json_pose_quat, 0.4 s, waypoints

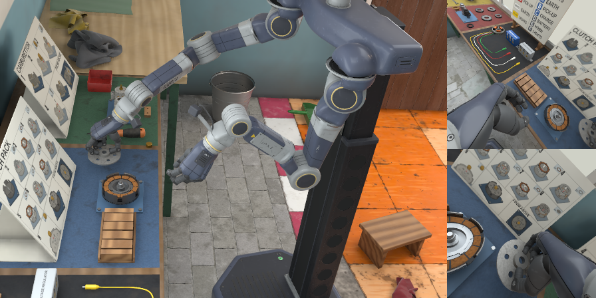R 648 -191 65, 0 0 -100, 100 1 0, 18, tips 17 24 107, 17 69 108, 6 46 63, -10 43 56, -22 42 51. L 497 117 224, 31 -64 -70, -56 -72 41, 13, tips 15 -33 124, 24 -61 125, 7 -61 125, -10 -41 66, -22 -39 59. Base. Camera 852 1349 1233, -30 -75 -59, -95 30 10
{"right": {"position": [0.648, -0.191, 0.065], "rotation": [0.000, 0.704, 0.710, -0.001], "gripper": 0.018, "thumb": [0.017, 0.024, 0.107], "index": [0.017, 0.069, 0.108], "middle": [0.006, 0.046, 0.063], "ring": [-0.010, 0.043, 0.056], "little": [-0.022, 0.042, 0.051]}, "left": {"position": [0.497, 0.117, 0.224], "rotation": [0.296, 0.892, -0.233, 0.250], "gripper": 0.013, "thumb": [0.015, -0.033, 0.124], "index": [0.024, -0.061, 0.125], "middle": [0.007, -0.061, 0.125], "ring": [-0.010, -0.041, 0.066], "little": [-0.022, -0.039, 0.059]}, "base": [0.000, 0.000, 0.000]}

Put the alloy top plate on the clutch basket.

{"right": {"position": [0.624, -0.080, 0.091], "rotation": [-0.004, 0.687, 0.727, -0.002], "gripper": 0.003, "thumb": [0.017, 0.031, 0.104], "index": [0.018, 0.061, 0.105], "little": [-0.022, 0.042, 0.050]}, "left": {"thumb": [0.015, -0.034, 0.125], "little": [-0.021, -0.039, 0.059]}}
